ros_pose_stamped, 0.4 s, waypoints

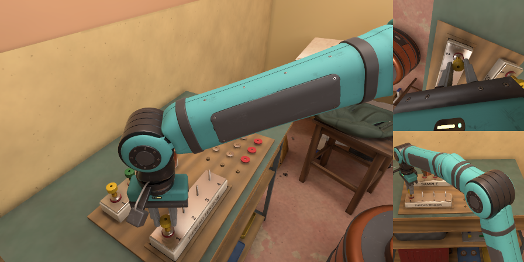R 819 270 821, 0 0 -100, 96 29 0, 26. Camera 646 530 1279, 27 -76 -59, -95 -30 -4
pose: {position: {x: 0.8194, y: 0.2703, z: 0.8212}, orientation: {x: -0.595, y: -0.804, z: -0.001, w: 0.001}}
gripper: {position: 0.0256}

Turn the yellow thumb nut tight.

pose: {position: {x: 0.8187, y: 0.2698, z: 0.8217}, orientation: {x: -0.924, y: -0.382, z: 0.000, w: 0.000}}
gripper: {position: 0.0000}
